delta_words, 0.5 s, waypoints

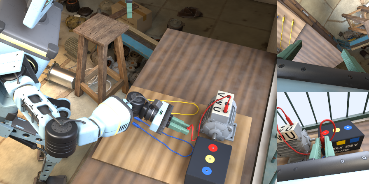R 169 948 735, 90 26 -35, -36 0 -93, 11. L -44 751 1229, 0 100 0, -10 0 99, 110. Base. Camera 1096, 0 72 70, 100 0 0

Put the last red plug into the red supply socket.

R right 69 up 13 near 35 tipnear 4 tipright 11 close 11 B500500500
